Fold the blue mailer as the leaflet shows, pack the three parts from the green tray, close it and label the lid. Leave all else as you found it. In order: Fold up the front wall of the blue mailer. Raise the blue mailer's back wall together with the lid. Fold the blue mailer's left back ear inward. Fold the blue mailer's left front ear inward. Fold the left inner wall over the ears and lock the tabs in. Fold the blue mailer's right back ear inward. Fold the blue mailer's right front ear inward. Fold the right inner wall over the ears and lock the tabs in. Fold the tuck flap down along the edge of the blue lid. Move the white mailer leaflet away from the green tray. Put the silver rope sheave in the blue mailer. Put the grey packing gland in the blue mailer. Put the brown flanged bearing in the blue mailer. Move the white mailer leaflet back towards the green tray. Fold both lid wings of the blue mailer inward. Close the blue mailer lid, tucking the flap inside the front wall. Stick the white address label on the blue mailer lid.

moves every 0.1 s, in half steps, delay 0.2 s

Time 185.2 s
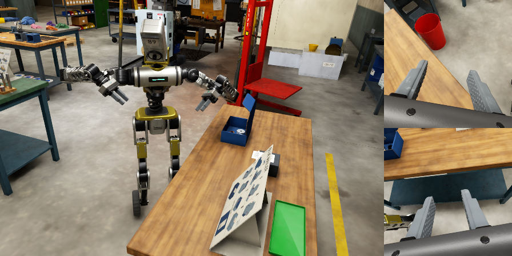C528 R430637575575564487483500402040e336624627 L523657605444562445461539583060e576665690

B505500582
B505501582
B506501582
B506500580
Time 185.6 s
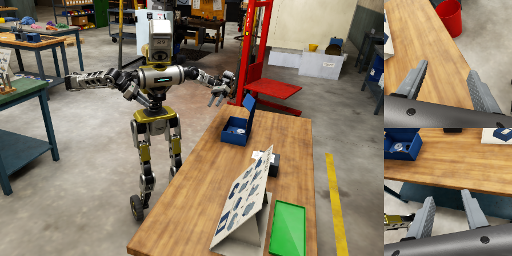C528 R464637571576564508511500401040e363624591 L544657626462562431439539569060e571665726

B505500578
B505500576
L500500500 B505500573
B505501569
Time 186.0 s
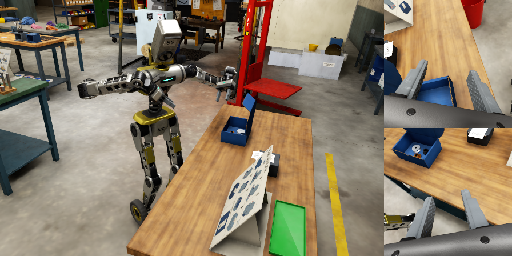C528 R490637574573564525532500405040e383624575 L557657646478562424426539554060e563665746

B505501565
B504500561
B504500556
B503500550
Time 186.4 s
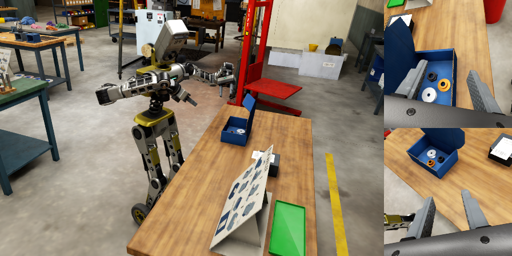C528 R518637585565564541554500416040e416624558 L565657670496562421415539535060e545665770

L501500498 B503500544
R498500499 B503500538
B502500532
B502500525
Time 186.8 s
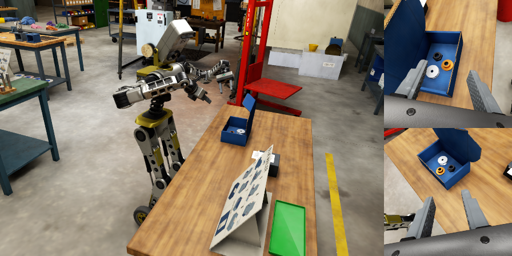C528 R533637594558564551566500425040e435624553 L567657686508562422411539521060e533665781

L498500499 B501500518
R499500497 L499500497 B501500511
hold
hold
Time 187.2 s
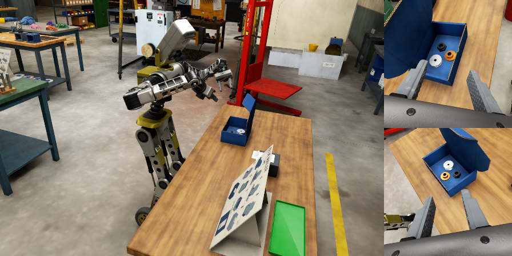C528 R539637599554564554571500429040e443624552 L567657693514562422409539515060e529665785

R500500500
hold
hold
R520512500500496500500 L521504498502500505480
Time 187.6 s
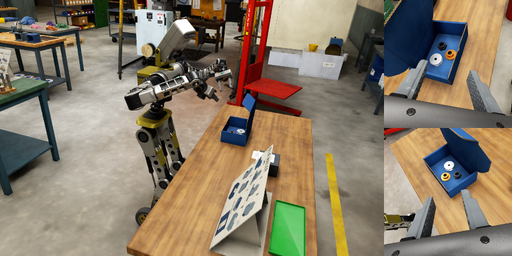C528 R540637599554564555571500430040e443624552 L567657693514562423409539515060e528665785

R543528502497492501500 L544510493502500510500
R576550501497486503500 L579518489505502518500
R600564502496482505500 L607524486507502523500
R608570502496482505500 L617526484508502526500
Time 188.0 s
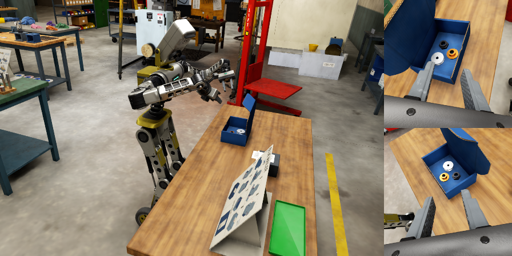C528 R546641599551565556574499433040e448623552 L574658692510563423407534516040e531665783

R607570501495482502500e619502526 L617526484508500526500
R598562502496482500500e612508534 L604520487507500523500
R587554501496486500500e601518538 L593518488506500520500
R576550501497488503500e588520543 L584518489506500516500
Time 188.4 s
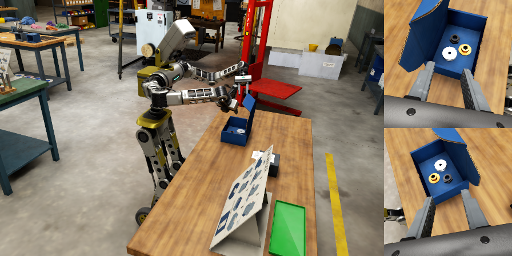C528 R569656600540569561583500445040e473622555 L599664689496569427403514519040e548663765

R563540501497490501500 L566516490505500513500
R546528500497492501500 L546510494505500509500
R520512500 L522504499
R504502500 L506500501500498500500
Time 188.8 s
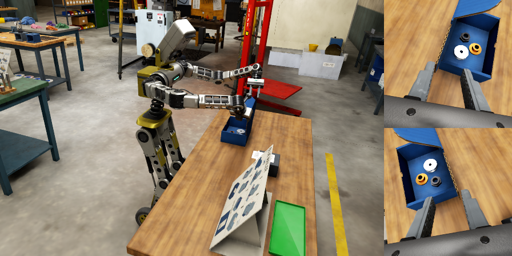C528 R585667600533570563588500453040e493626564 L615667686486570430402501520040e558654748

hold
hold
R510524522498500495500 L497526477499510497500
R519546541497498492500 L492548453499516493500
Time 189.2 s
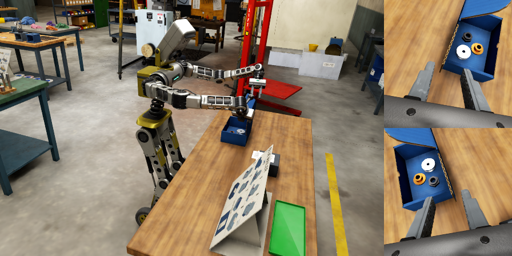C528 R586667600532571563589500454040e497627567 L617667686486571430402500520040e559652745

R525556548 L489556445500512496500
R524550544 L489550451
R518536534 L489538465
R511524520500500500460e513506510 L493524475498500499460
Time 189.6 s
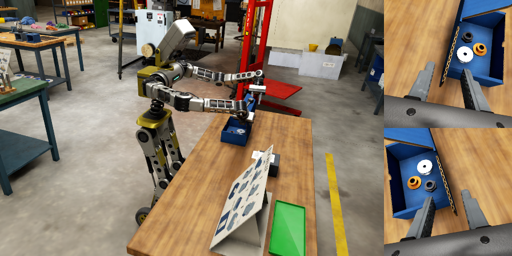C528 R591678610534570562589497455040e501633570 L615678675482571431404503528040e559656739

R507512510 L497512488
hold
hold
R498502499500504500500 L502500501500498500500
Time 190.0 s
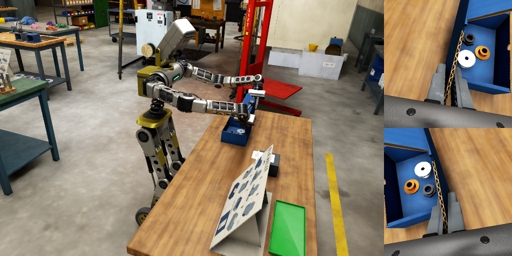C528 R593681613534570562589497455003e503634572 L614682672482570431404504528003e559658738

R497502501500516500500 L500500500500486500500
R497502503500528500500 L497500501502470501500
R496502505501544503500 L494500499502452501500
R497502507501558503500e472438483 L492502499501438503500
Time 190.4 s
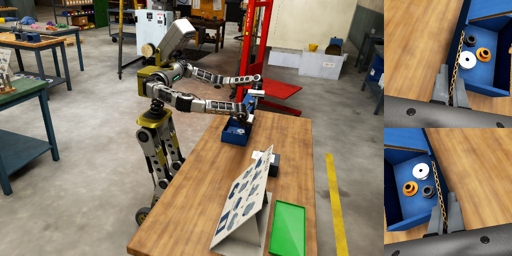C528 R593681613539570559585496448002e501633571 L614682672488570430402503521002e558660739

R495502507501552503500 L490500498502446501500
R498502505501534503500 L495500498502466501500
R500502504499520502500 L499502497502480501500
R500502504499516502500 L499502497502484501500
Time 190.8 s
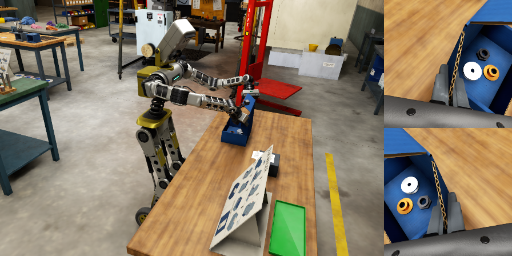C528 R592681614558569543561498420002e495623567 L612681672515569430402502482002e551669751

R500502504499514502500 L497500497502484501500
R500502504499514502500 L497500497502484501500
R500502504499516502500 L497500497502486501500
R501502507499516502500 L497502497502486501500
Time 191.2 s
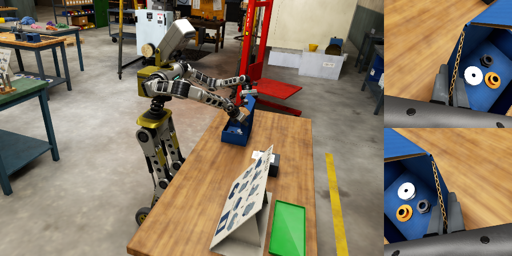C528 R592681614563569535550498414002e496615569 L611681672524569432405501469002e549671754

R500502504499514502500 L497502497502484501500
R501502503499514502500e515458541 L497502497502486501500
R500502504499516502500e511470533 L496502498502486501500
R498504505499518502500 L497502497502482501500
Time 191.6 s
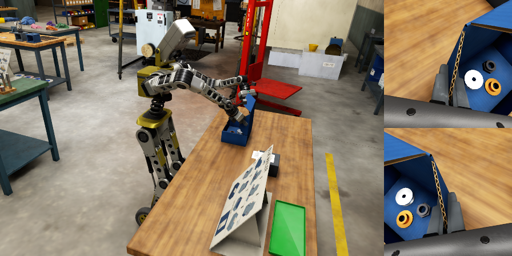C528 R591681615566569528540499408002e499604577 L611681672532569435410501457002e548672755

R499504506499522502500 L497502497502476501500
R499504506500526500500 L497502497500474500500
R499504506500526500500 L495502496500476500500
R500502504500524500500 L497502497502476501500
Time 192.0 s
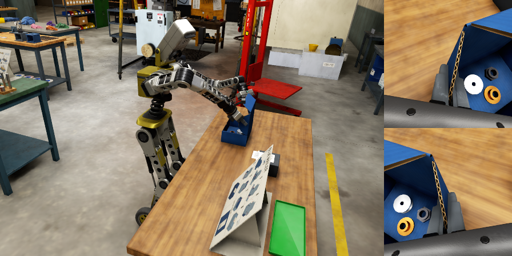C528 R591681616570569517525499403002e499603578 L610682671541569441418501443002e547673755

R500502504502524501500 L497502497502476501500
R499504506500534500500 L495502496500466500500
R500504511501556498500 L492504492498442499500
R498504514501570492500e553516554 L489504491497428497500
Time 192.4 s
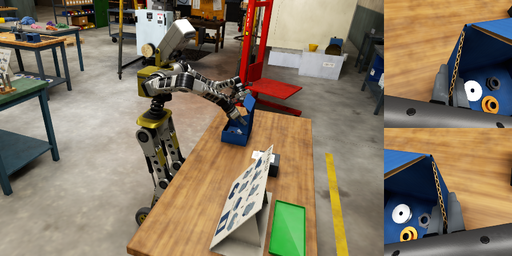C528 R591681617572569503505499400002e500608576 L610682671553569450431501428002e546675753

R494508515500566485500e553516563 L486506492493432490500
R488512512497548477500e543522552 L484508497490446483500
R481516509491524466500 L479514504486470472500
R477520507488508458500 L475518507486490463500e458534536
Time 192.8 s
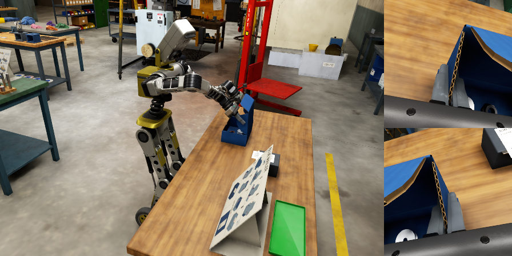C528 R589682620573560466457502410002e512613588 L606682669578559481478498402002e544683740

R475524507486504457500e521572507 L474520508485498459500e453532547
R478526506486504457500e517596501 L476522509486498457500e451530542
R481528505486502457500e512604503 L479524508486498457500e448528534
R482526505487502459500e505598504 L482524507489500460500e455522524
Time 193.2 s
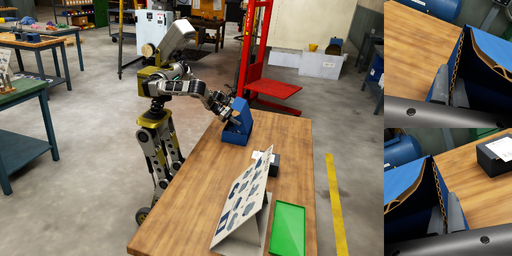C528 R584686622587527459456507411002e516627591 L601686671594527480481492402002e533691750

R485522504491502470500e498580504 L485518504491500470500
R490514502495502482500e496550500 L490512502495500482500
R496508500e495522496
hold
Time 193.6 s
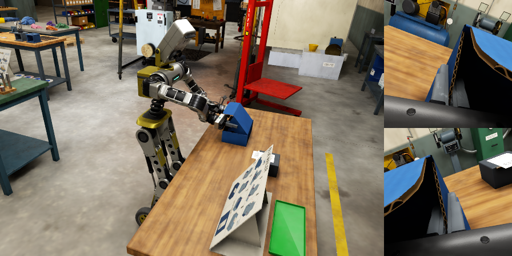C528 R581690623591502458458511410002e517643592 L597690672598502478478489403002e525695754

hold
R498504499500500500528
hold
hold
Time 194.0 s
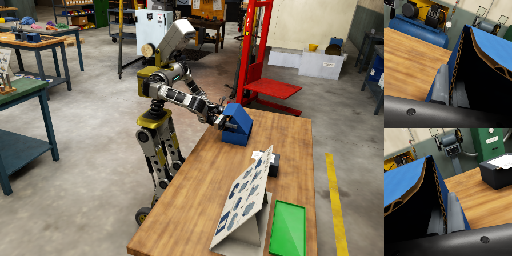C528 R581690623591502458458511410002e516644591 L597690672598502478478489403002e525695754

hold
R498500499 L498502499
R480500506496496505500e491506485
R455500513490486509500e478516466
R441502511493476525500e458504436
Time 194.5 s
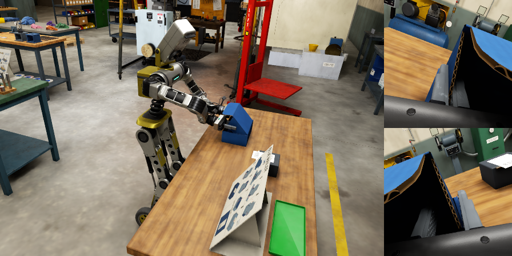C528 R580690623591502458458511410030e516644591 L597690672598502478478489403002e525695754

R434504506501470548500e442474413
R438498501505464563500
R447492496503458571520
R466482494497458566500
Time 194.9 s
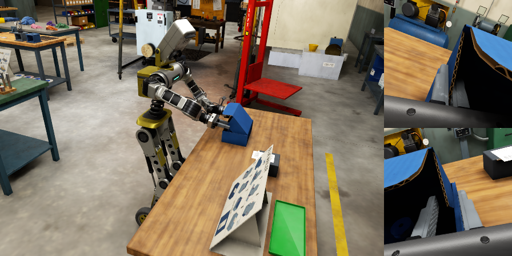C528 R568691625594520473472500404030e508644578 L597690672598502478478489403002e525695754

R484472493493460556500e438384468
R491468491489460550500e450384493
R496464489490462543500e462394512
R499464488490466537500e473420517
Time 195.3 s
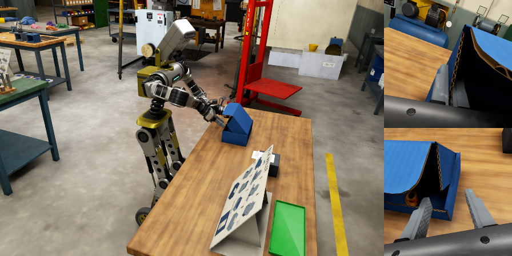C528 R560687624578563499505492400050e492621565 L597690672598502478478489403002e525695754

R500466489489468535500e483456510
R500468489488466536500e495492502
R501464492489462541500e510516498
R500462496488456543500
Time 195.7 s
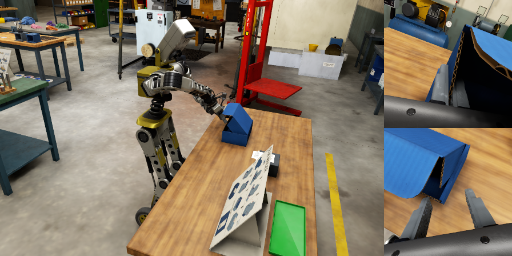C528 R559679622555583510534490406050e486603567 L597690672598502478478489403002e525695754

R506464511494454539514
R519470537502454529500
R532482560510456517500
R542492582519462506500
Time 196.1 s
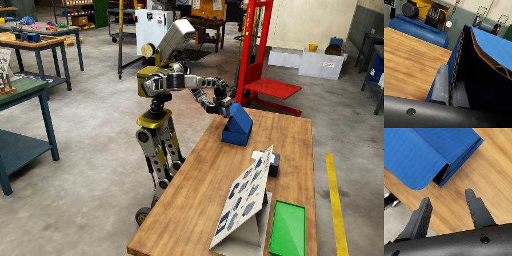C528 R561671621523596516563498422059e491605570 L597690672598502478478489403002e525695754

R550498594524468500500e561532549
R551500597528470497500e558536552
R550500594528470497500e555544555
R546504588525474498500e550544559
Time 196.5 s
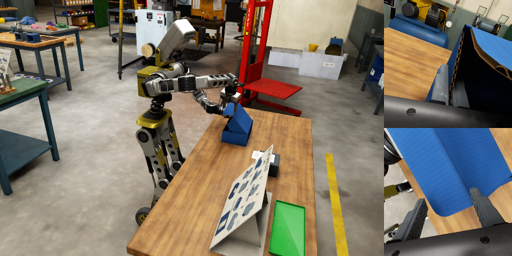C528 R571668641508593536584513448064e508613583 L597690672598502478478489403002e525695753

R537512575519480497496e539538555
R521524555512488497500e525530537
R510528533e516522522
R503522517
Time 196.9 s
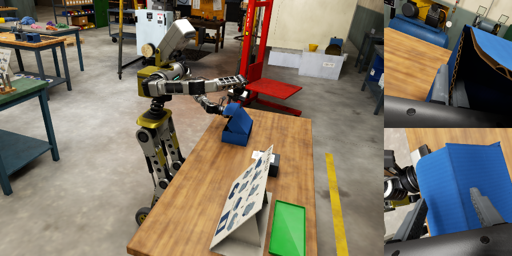C528 R580670659501586551592519467060e518622595 L597690672598502478478489403002e525695753

R501514507500500500500
R501506503
hold
hold
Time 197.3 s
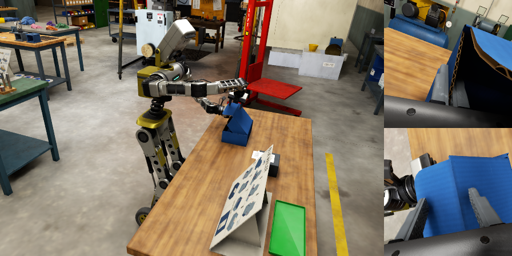C528 R580674663501585553593519468060e519624596 L597690672598502478478489403002e525695754

L500502500500500500528
hold
hold
hold
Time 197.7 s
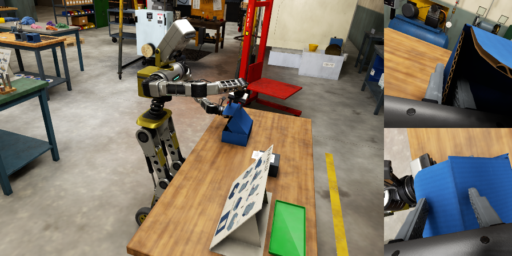C528 R580674663501585553593519468060e519624596 L597690672598502478478489403030e525695754

L497498501502500501500
L475498511506506501500
L448500523514516502500
L431506537523526523500e494456587
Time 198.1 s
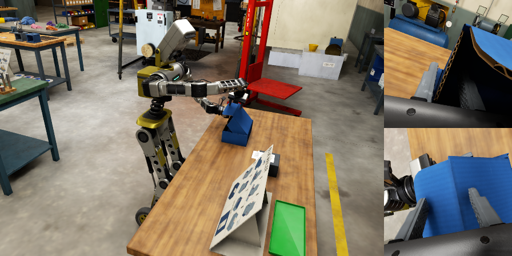C528 R580674663501585553593519468060e519624596 L596690672597502477478490403030e525695754

L427510546527530547500e511426599
L451508557529530552500
L482506566527528549500
L514502572524522544500
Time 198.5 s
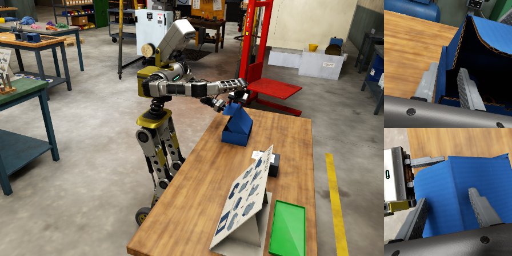C528 R580674663501585553593519468060e519624596 L582692681588529461460500408030e524686771

L544496570523518536500
L567492541521512536500
L579492509522508538500
R500502500 L585494481524506539500
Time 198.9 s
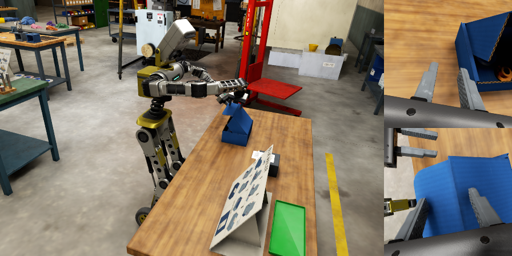C528 R580674663501585553593519468060e519624596 L587692696567561458446502416030e528660788

L586498464524504539500
L583504451521498536500
L580510443518492528500
L572520440516488522500
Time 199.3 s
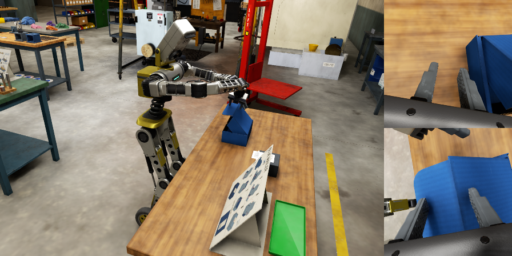C528 R580674663501585553593519468060e519624596 L606691691544584468442500418030e544660772

L563526442512486516540
L546532455509488510540
L532536468506492507540
L519538482504494502540
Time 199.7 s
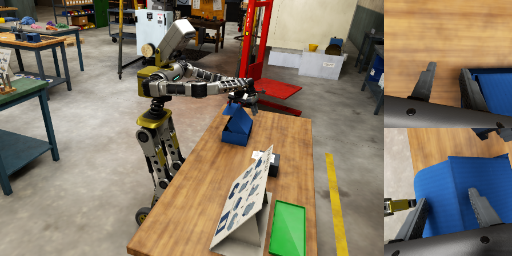C528 R580674663501585553593519468060e519624596 L621695678532593481449499414051e557659745

R500502500500500500500 L509540491501498498535
R497504501497500492500 L503534497
R496510500494500480496 L503522499
R496514498489500467500 L501512498500498500500
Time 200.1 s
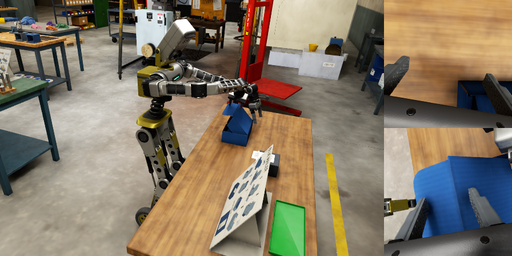C528 R580674663503585552593516468060e518624595 L625703674530594483451500413110e558660735

R496518498484500456500
R498520499482500451500e478456480 L498500499500500500500
R498522499482500451496e481446494
R500520500484500456500e488450508
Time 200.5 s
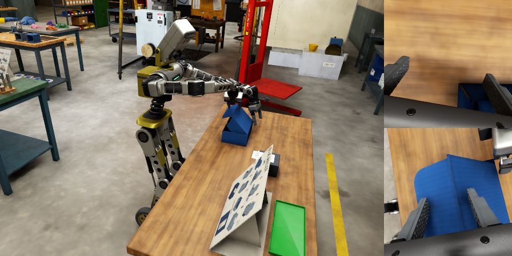C528 R580678663530585542593483468056e514617589 L625705674530594484452500412110e558661735

R501518498486500461500e493450521
R501516498487500466497e497466521
R503518499487498466500e504512500 Le503494503
R507518499488500464500e511554481
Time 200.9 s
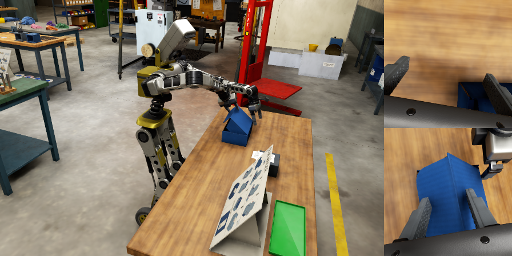C528 R579681663553577535585455471049e512608591 L624705674530594484452500412110e558661735

R511516496488502462496
R513514495490502463500
R513512495491502470500
R511506496494502484500
